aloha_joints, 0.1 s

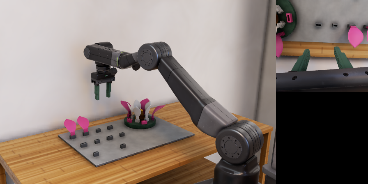R joints -20 64 22 0 91 3, 778 186 973, 4 1 -100, -28 96 0, 56. Torso joints 410. Base. Camera -652 755 1430, 85 -45 -27, -47 -88 1
[-0.342, 1.115, 0.391, -0.005, 1.590, 0.058, 0.51, 0.410, 0.000, 0.000, 0.000]

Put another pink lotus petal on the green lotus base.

[-0.419, 1.134, 0.378, -0.001, 1.602, 0.196, 0.51, 0.410, 0.000, 0.000, 0.000]
